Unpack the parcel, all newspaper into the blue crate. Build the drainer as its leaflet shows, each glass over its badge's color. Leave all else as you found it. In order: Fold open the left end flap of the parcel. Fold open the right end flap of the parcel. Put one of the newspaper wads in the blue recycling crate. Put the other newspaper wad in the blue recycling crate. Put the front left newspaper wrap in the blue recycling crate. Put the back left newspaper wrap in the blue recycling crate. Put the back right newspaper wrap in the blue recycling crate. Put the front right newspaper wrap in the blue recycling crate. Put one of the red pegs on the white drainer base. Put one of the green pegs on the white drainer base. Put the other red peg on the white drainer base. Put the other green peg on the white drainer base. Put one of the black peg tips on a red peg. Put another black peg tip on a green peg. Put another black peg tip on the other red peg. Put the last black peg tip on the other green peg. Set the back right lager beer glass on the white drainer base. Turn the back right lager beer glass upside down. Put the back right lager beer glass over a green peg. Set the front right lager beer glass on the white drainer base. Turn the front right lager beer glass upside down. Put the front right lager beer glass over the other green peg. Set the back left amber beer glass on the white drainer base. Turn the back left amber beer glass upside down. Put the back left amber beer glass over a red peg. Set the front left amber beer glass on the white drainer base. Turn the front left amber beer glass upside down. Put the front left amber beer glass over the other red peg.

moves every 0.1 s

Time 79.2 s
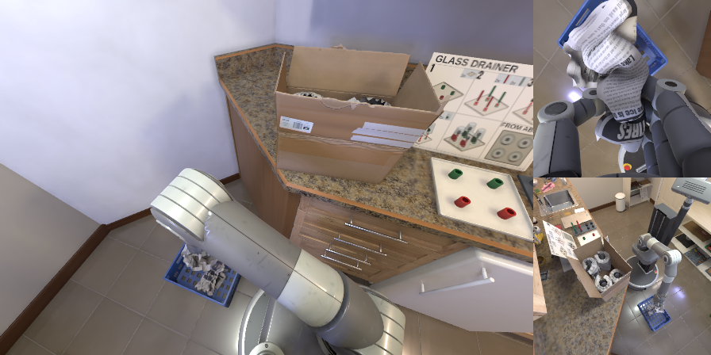C553 R430737324486599508591509540000t500478673i530496675m500501677r470493673e469577294

R494563503500496499500
R494563503500496499500
R495563504500496499500
R495563504500496499500
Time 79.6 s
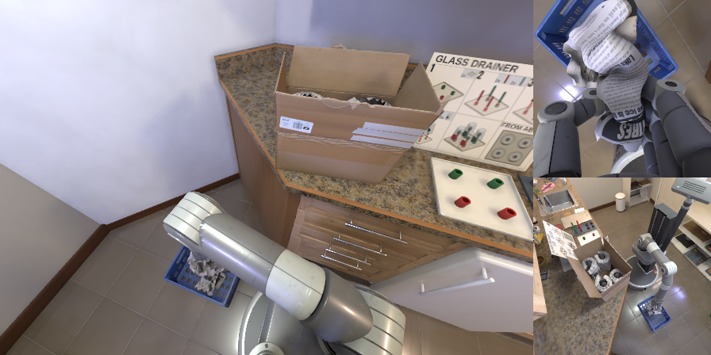C553 R427765324489599507589507545000t500478673i530496675m500501677r470493673e462604298

R495563505500496499500
R495563505500496499500
R495561505500496500500
R495557504500497500500
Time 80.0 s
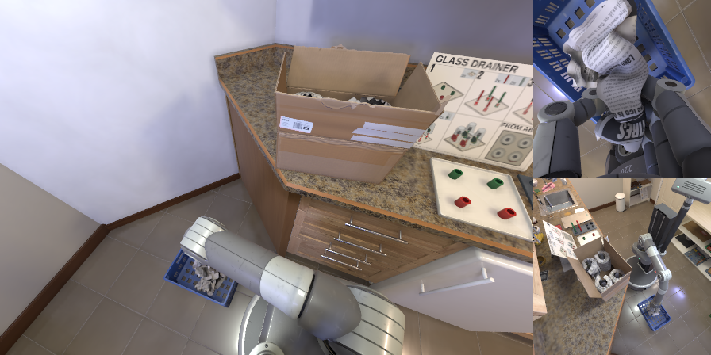C553 R425793326492600505587505550000t500478673i530496675m500501677r470493673e462633297

R496537503501498500500
R498513502
hold
R500500501
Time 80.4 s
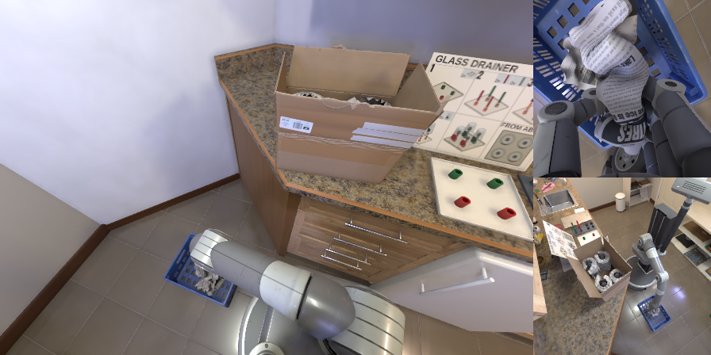C553 R424802326492600505586504551000t500478673i530496675m500501677r470493674e463644295

hold
hold
hold
Rt500508497i500499499m500494497r500502501
Rt500490503i500520506m500517504r500526508
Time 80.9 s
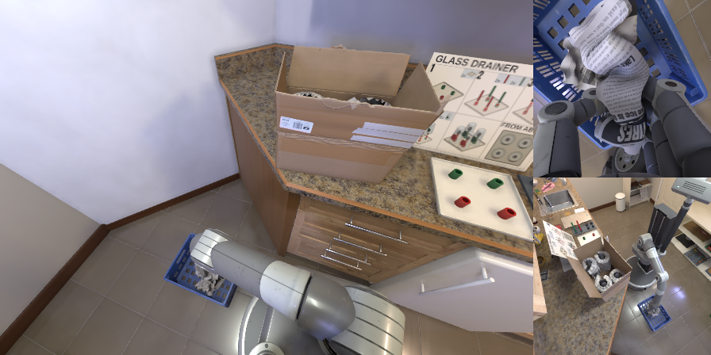C553 R424802326492599505586504551000t500478673i530497675m500501677r470494674e463644295

Rt500461505i500551508m500547506r500557509
Rt500453505i500569504m500566503r500574504
Rt500458501r500555499
Rt500471497m500530497r500530496
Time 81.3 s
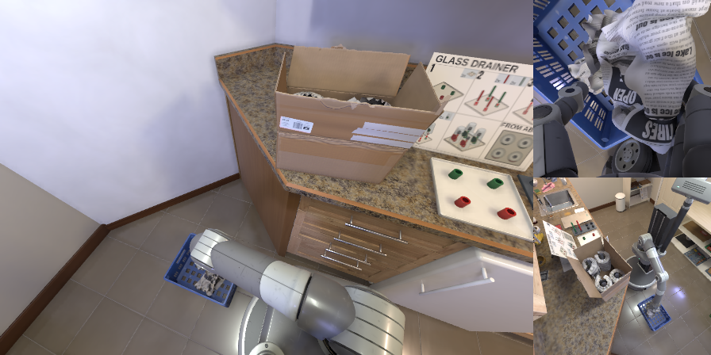C553 R424802326492599505586504551104t500435678i530562682m500562681r470565681e464644295

Rt500481497i500519496m500518496r500515496
Ri500511497
Rt500494499
hold
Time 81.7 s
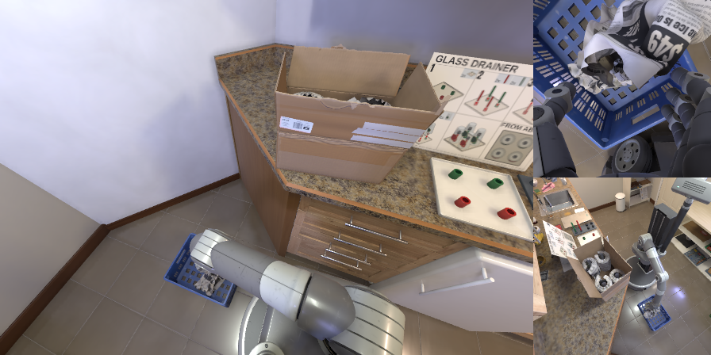C553 R424802326492599505586504551130t500422676i530575678m500575678r470575678e463645295

Rt500499500
Rt500501500
Rt500501500
hold
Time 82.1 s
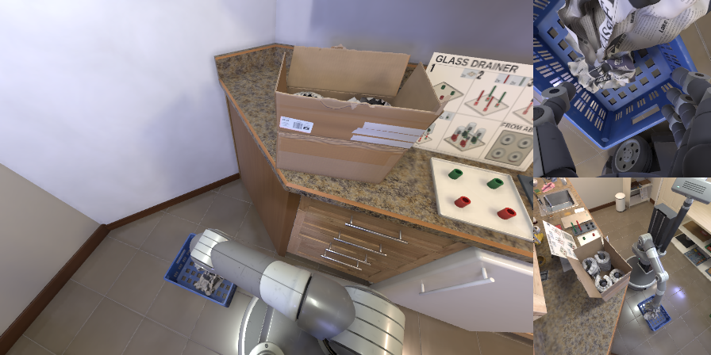C553 R424802326492599505586504551130t500422676i530575678m500575678r470575678e464645295

hold
hold
hold
hold
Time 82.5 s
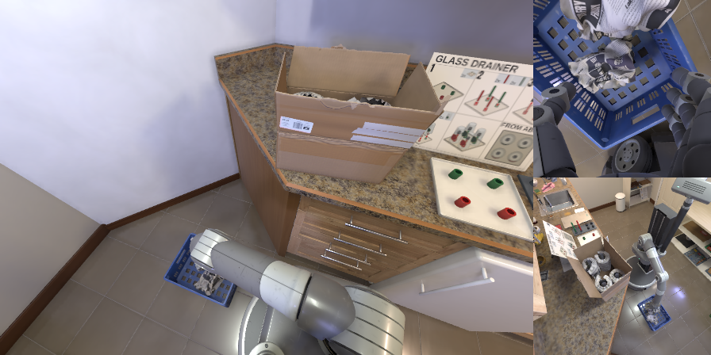C553 R424802326492599505586504551130t500422676i530575678m500575678r470575678e464645295

hold
hold
hold
hold
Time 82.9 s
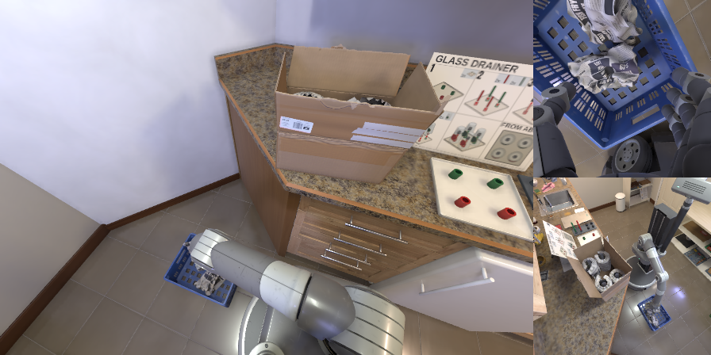C553 R424802326492599505586504551130t500422676i530575678m500575678r470575678e464645295

hold
hold
hold
hold
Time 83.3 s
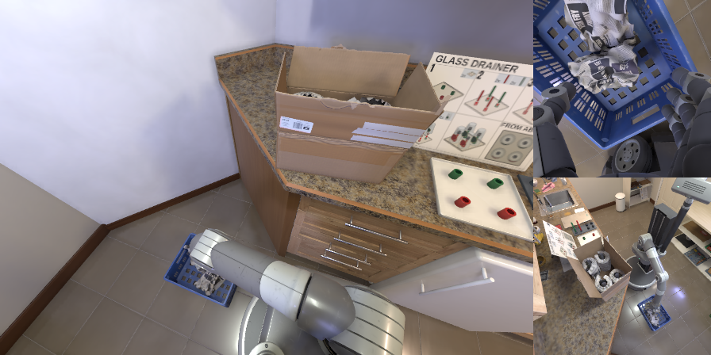C553 R424802326492599505586504551130t500422676i530575678m500575678r470575678e464645295

hold
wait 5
R502474499500503501500t500506500i500494500m500495500r500494500
R504448498500506502500t500512500i500488500m500489500r500488500
R504436498500507502500i500488500m500489500r500488500
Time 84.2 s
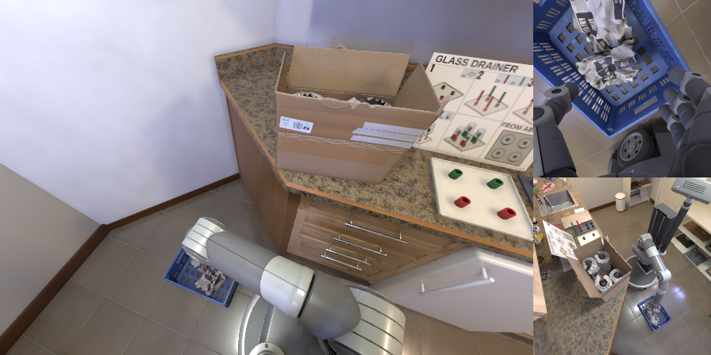C553 R425788326489599506589506546116t500429676i530568678m500568678r470567678e462631297

R506438496499506501500t500508500i500488500m500489500r500488500
R505437497500506501500t500505500i500488500m500489500r500488500
R505436498500507502500t500505500i500488500m500488500r500488500
R505437497499507502500t500507500i500488500m500488500r500488500
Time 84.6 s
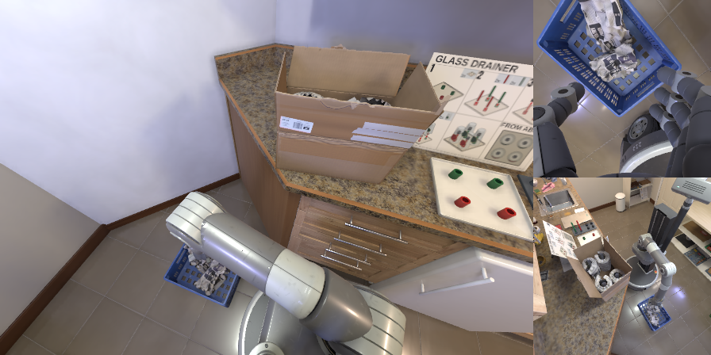C553 R427760325486599508592510537096t500435676i530554678m500555678r470553678e463602299

R506437498499507501500t500509500i500488500m500488500r500488500
R505437498500507501500t500510500i500489500m500488500r500489500e514442486
R505437498500507501500t500510500i500495500m500495500r500495500
R506437500499507500500t500510500i500496500m500495500r500496500
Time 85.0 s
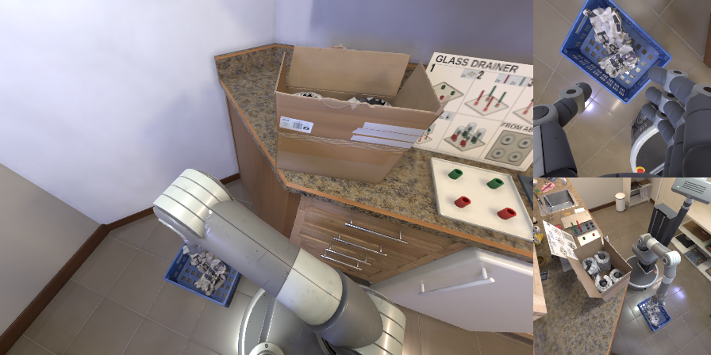C553 R430732324485598509596512527075t500446676i530543678m500544678r470543678e470576294

R506436501499507500500t500511500m500497500
R506437501499507500500t500501500i500499500m500499500r500499500
R506437502499507500500t500506499i500495499m500495499r500495499
R505437502498507500500t500505500i500499500m500498500r500499500
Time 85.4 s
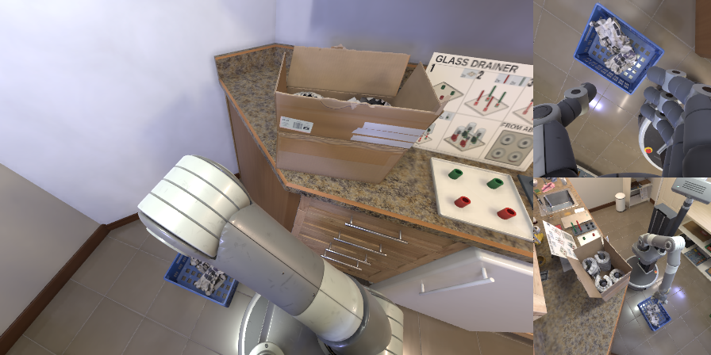C553 R432704325484598510598514516065t500452676i530540678m500541678r470540678e479555282

R505437502498507499500m500499500
R506437503499507499500t500503500i500499500m500499500r500499500
R506436503499506500500t500502500i500501500m500501500r500501500
R506436503499506500500
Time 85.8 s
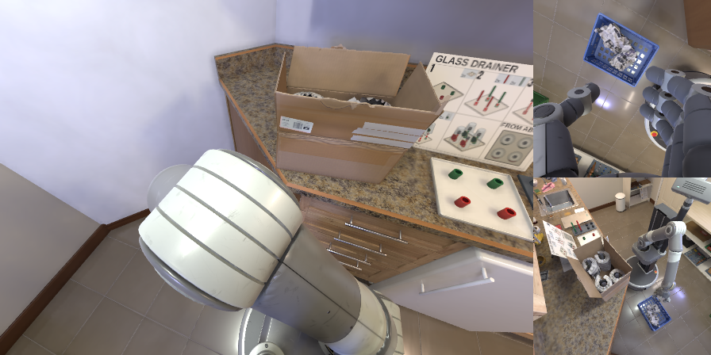C553 R435676326484598510599515506060t500456676i530540678m500540678r470540678e492540270

R506437504499507499500i500501500
R505437503499507499500e535479487
R506437503499507500500e539480494
R507436504499507500500e536483494
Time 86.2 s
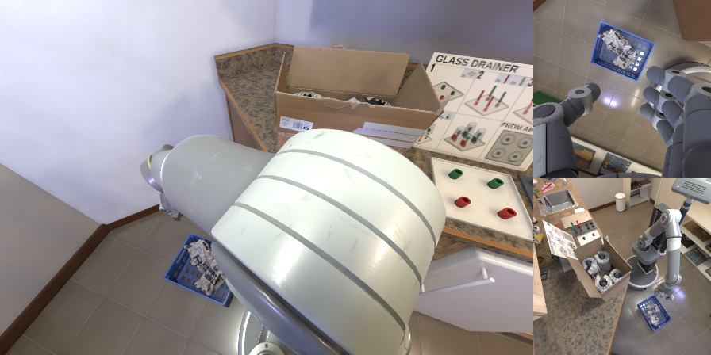C553 R438649327485598510599516495060t500457676i530540678m500541678r470540678e508530264

R506436504499507500500e533487496
R505437504499507500500e530490497
R506437504499507499500
R507437503498507499500
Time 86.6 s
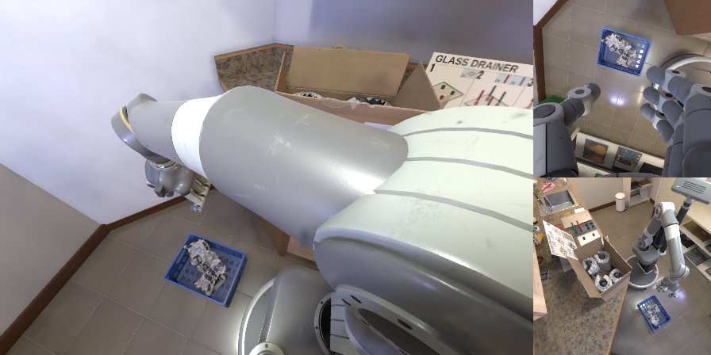C553 R440621329486598511598516485060t500457676i530540678m500541678r470540678e522525261

R507437504499507500500
R510439507499507500500
R512441509499507500500
R515444513499507500500
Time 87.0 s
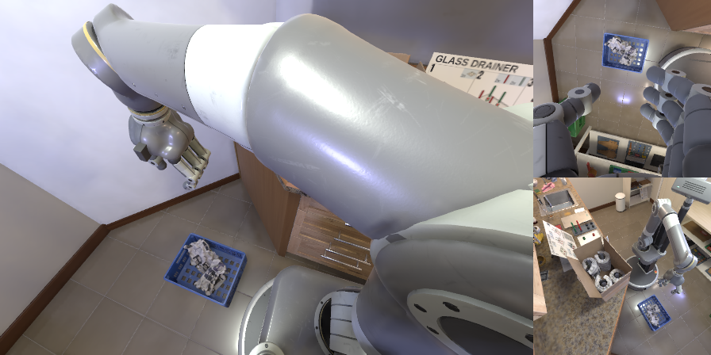C553 R445594332486598511595517474060t500457676i530540678m500541678r470540678e530523260

R519446515499507500500
R523448517502507501500
R526451519505507502500
R530454522506507503500
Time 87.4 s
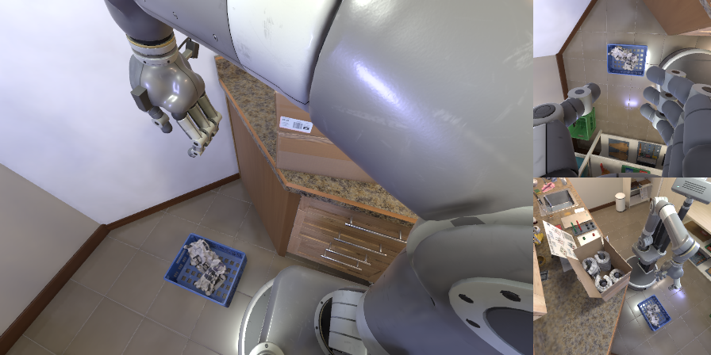C553 R455572340484597517591521465060t500457676i530540678m500541678r470540678e535522260

R533456526506507503500
R535459528506507503500
R537461529506507503500
R540465530506507503500
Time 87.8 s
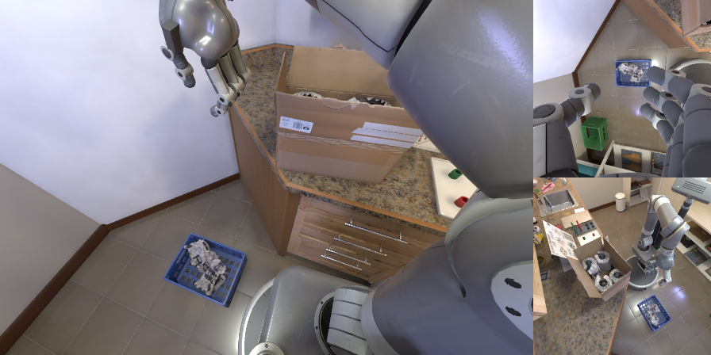C553 R471554353481594527586529458060t500457676i530540678m500541678r470540678e540522260

R541469530507507503500
R542474529507508503500
R543478529506508503500
R545484530502507501500
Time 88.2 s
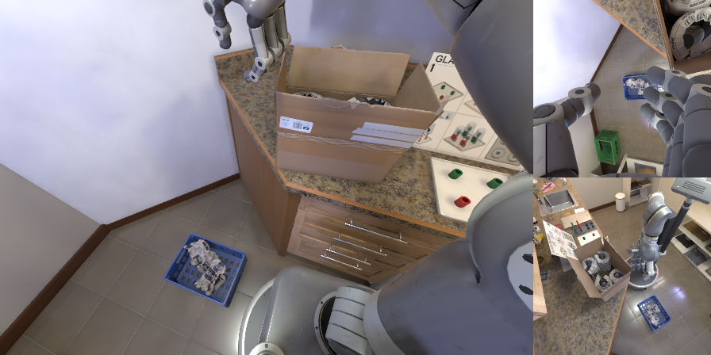C553 R490543366481591537579537451060t500457676i530540678m500541678r470540678e544521260

R547490530498507498500
R547497530496507496500
R549502529495507496500e475506526
R553508528494508496500
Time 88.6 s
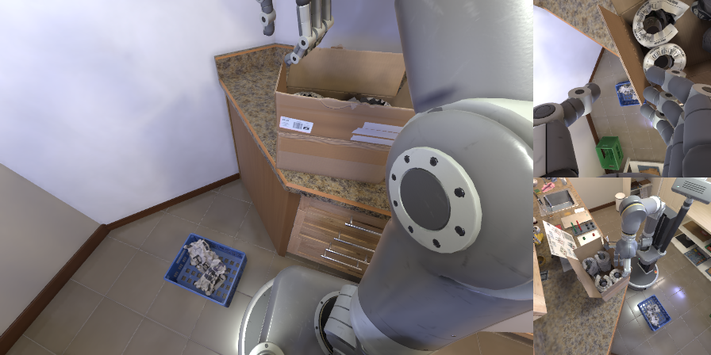C553 R512542379489594533575529441060t500457676i530540678m500541678r470540678e535523269

R552513527494508496500
R551517527495508496500
R547520525494507496500
R535528519491505497500
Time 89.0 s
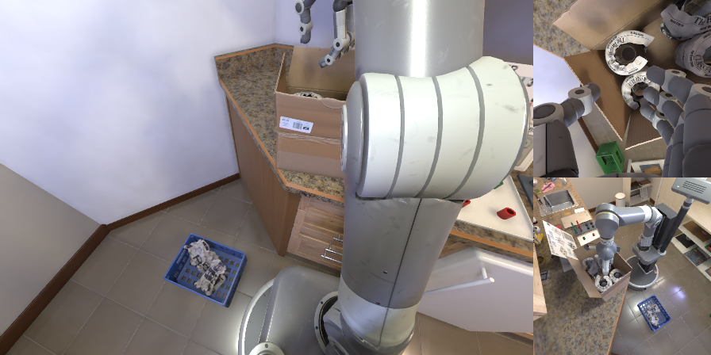C553 R534551390497597523569519430060t500457676i530540678m500541678r470540678e530528285

R522537514487502498500
R511545508484501498500
R504548504484500498500
R500532501490500499500
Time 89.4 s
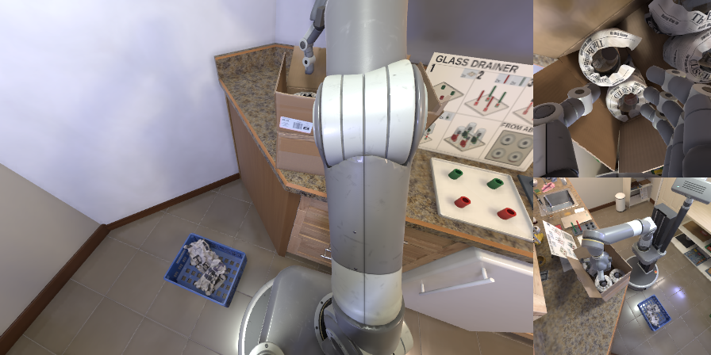C553 R538570393500600501569501428060t500457676i530540678m500541678r470540678e528536299

hold
R500499498
R500499500500500500500
hold
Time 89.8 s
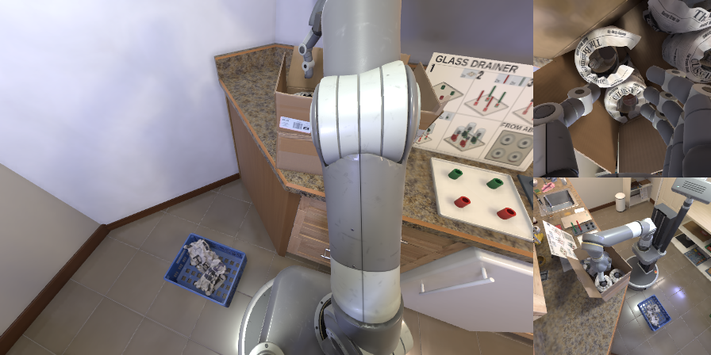C553 R538571393500600500569500427060t500457676i530540678m500541678r470540678e527537301

hold
R499507490500488500500
R498515480500476500500
R497517476500472500500
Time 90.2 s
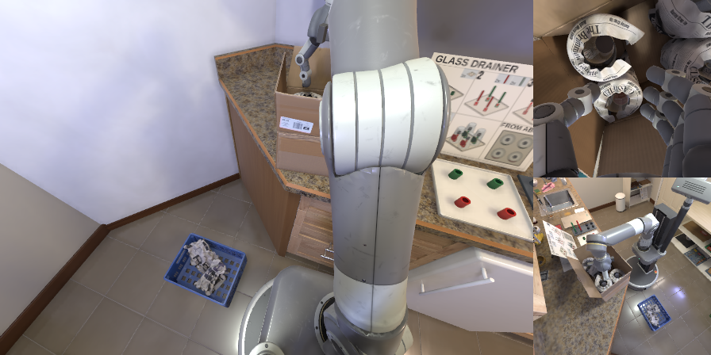C553 R537575387500600500584500445060t500457676i530540678m500541678r470540678e528533294

R498516477500472500500
R498517478500473500500
R498517477500473500500
R498517479500475500500
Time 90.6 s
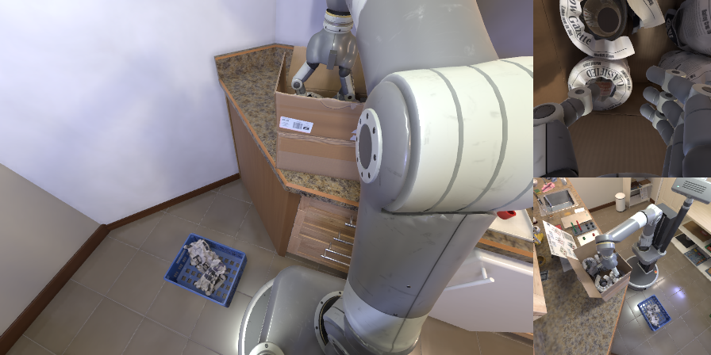C553 R536583377500600500599500485060t500457676i530540678m500541678r470540678e533526281

R498519483500478500500
R500522489500487500500
R500525496
R500527500
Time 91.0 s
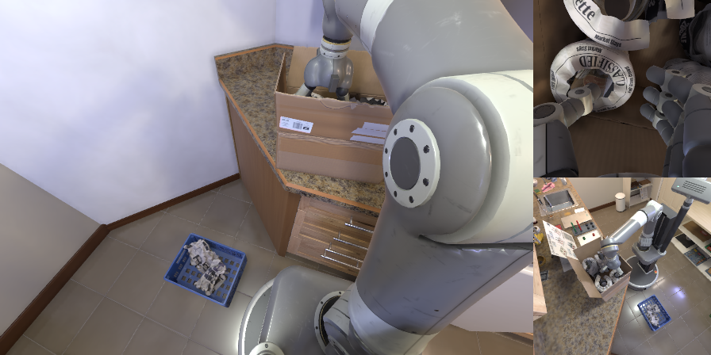C553 R536593373500600500600500501060t500457676i530540678m500541678r470540678e536524275

R500526500t500504500i500496500m500496500r500496500
R500515499t500512500i500488500m500488500r500488500
R499504500t500512500m500488500
Rt500512500i500488500m500488500r500488500
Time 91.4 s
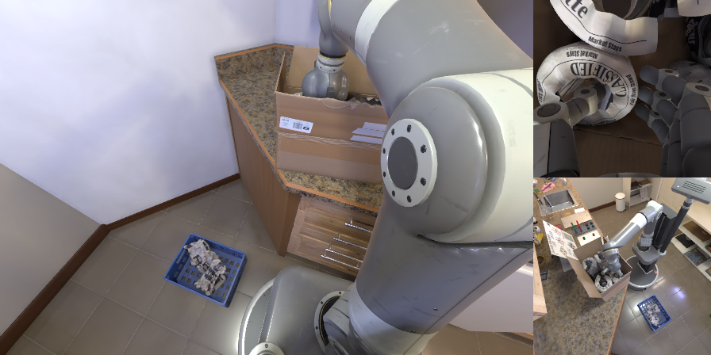C553 R536599373500600500600500501041t500466676i530530678m500530678r470530678e536524275

Rt500513500i500488500m500488500r500488500
Rt500502499i500499500m500499500r500499500
Rt500504499i500499500m500498500r500499500
Rt500506500i500495500m500495500r500495500
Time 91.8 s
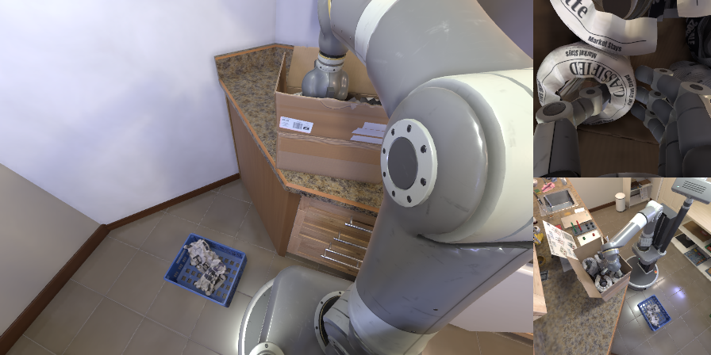C553 R536599373500600500600500501029t500473675i530525678m500525678r470525678e536524275

Rt500504500i500497500m500497500r500497500
hold
Rt500503499i500498499m500498499r500498499
hold
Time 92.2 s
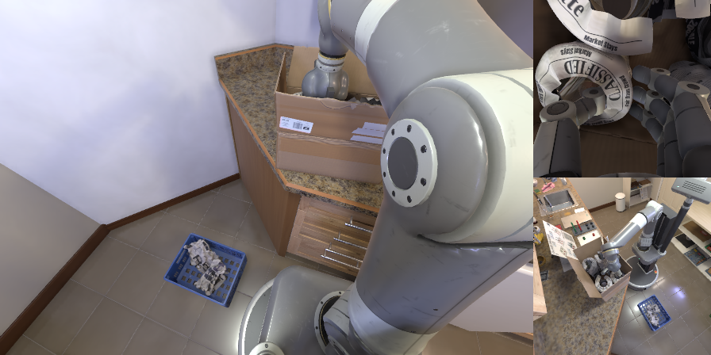C553 R536599373500600500600500501020t500477675i530521678m500521678r470521678e536524275

R499500500i500498500r500498500
Rm500499500
R499500500
R499500500m500499500
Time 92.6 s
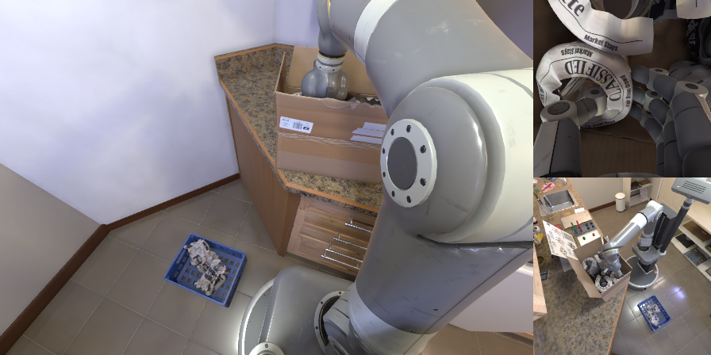C553 R536599373500600500600500501018t500479675i530520678m500520678r470520678e536524275

hold
R499500500t500501500
R499500500
R499500500i500499500
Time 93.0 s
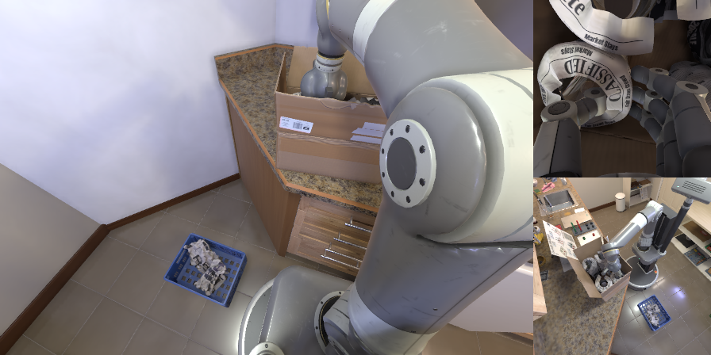C553 R535599374500600500600500501017t500479675i530520678m500520678r470520678e536524275

R499500500m500499500r500499500
R499500500
R499500499t500501500
R499499499
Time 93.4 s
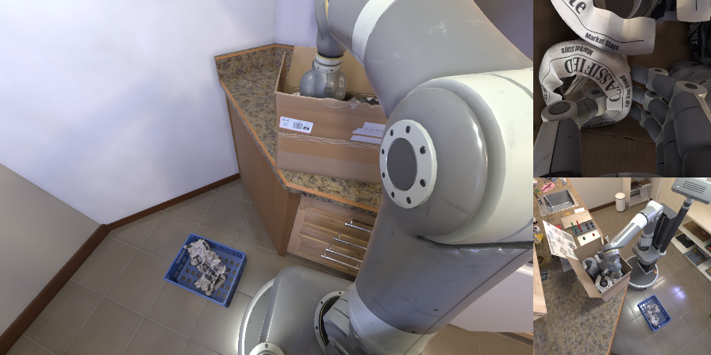C553 R535599373500600500600500501016t500480675i530519678m500520678r470519678e536524275

R499498500m500499500
R499493500
R500488500i500499500
R500485500r500499500
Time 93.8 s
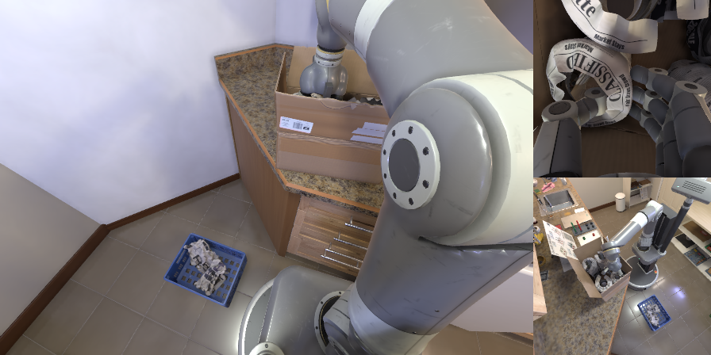C553 R534595373500600500600500501016t500480675i530519678m500520678r470519678e536524275

R500486500
R500492500t500501500m500498500
hold
hold
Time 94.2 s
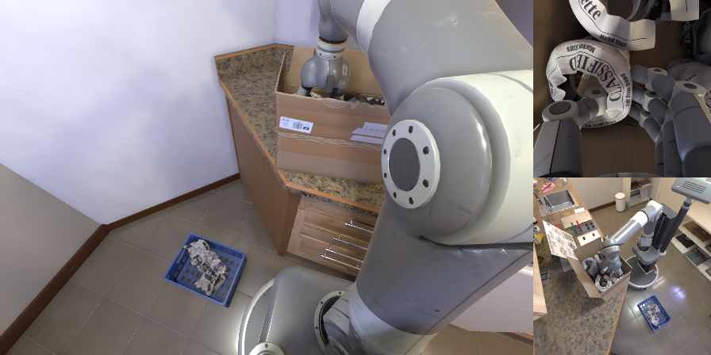C553 R534592373500600500600500501015t500481675i530518678m500519678r470518678e536524274

Rt500501500
hold
hold
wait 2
Rt500501500i500499500m500499500r500499500
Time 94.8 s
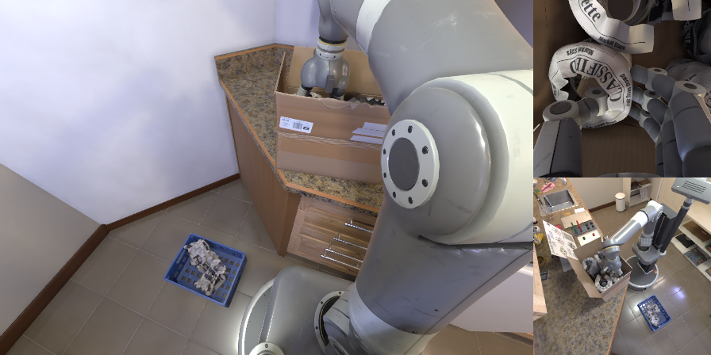C553 R534592373500600500600500501014t500481675i530518678m500518678r470518678e536524275

Rt500507498i500496499m500496499r500496499
Rt500514494i500492497m500492497r500492497
Rt500517492i500490496m500490496r500490496
R499498500t500514494i500491497m500491497r500490497
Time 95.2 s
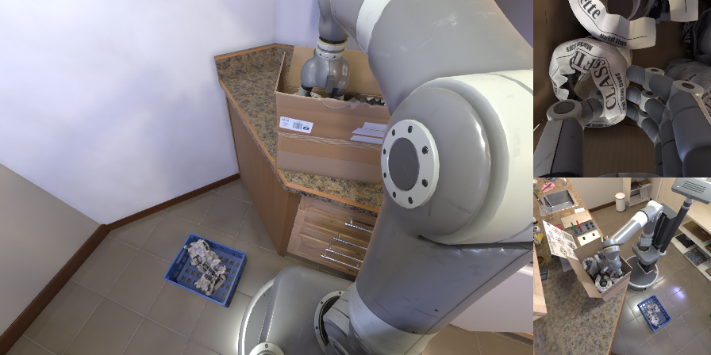C553 R534592373500600500600500501000t500490671i530512676m500513676r470513676e536524275

R500488500
R500477500i500497500
R500466499502500500500t500509496i500497500m500492498r500496499
R500459499505500500500t500510496m500491498r500496499
